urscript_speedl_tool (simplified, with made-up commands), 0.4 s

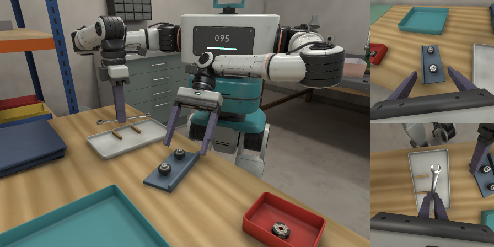R -199 292 683, 0 100 -1, 43 -1 -90, 12. L -2 334 581, -29 76 -58, -89 0 45, 102. Base. Camera 1175, 0 42 91, 100 0 0

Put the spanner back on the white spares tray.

right: speedl(in_tool([0.018, -0.077, 0.040, 0.00, 0.02, -0.50]), a=5)
right: rq_move(255)
left: speedl(in_tool([0.101, -0.092, -0.089, -0.57, -0.18, 0.77]), a=5)
left: rq_move(53)
set_base([0.000, 0.000, 0.000])
